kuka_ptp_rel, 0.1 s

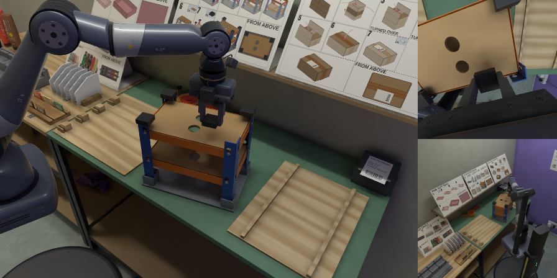R joints 24 47 45 0 88 -61, 592 -236 298, -1 0 -100, 60 -80 0, 40. Torso joints 541. Base. Camera 176 -864 817, 43 66 -62, 84 -54 2

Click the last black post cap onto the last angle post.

PTP_REL {A1 1.27, A2 3.04, A3 -5.32, A4 0.00, A5 2.28, A6 -1.29}
GRIP(30.6)
